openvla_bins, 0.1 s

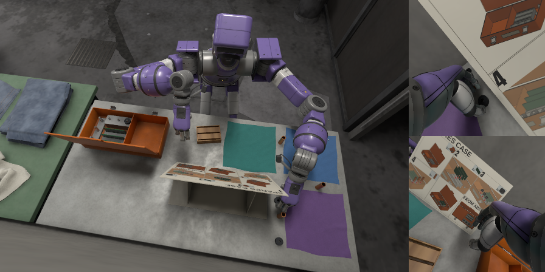R -75 -16 890, -1 46 89, -7 89 -46, 32, tips 15 23 124, 24 70 125, 7 71 125, -10 41 66. L 316 260 893, -1 46 89, 24 -86 45, 42, tips 15 -18 124, 24 -75 125, 6 -75 125, -10 -40 66. Base. Camera 955, 1 -46 -89

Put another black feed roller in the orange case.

128 128 128 128 128 128 85 128 128 128 128 128 128 128 128 128 128 128 128 128 129 129 128 128 128 110 128 128 128 128 128 128 128 128 128 128 128 128 128 128 128
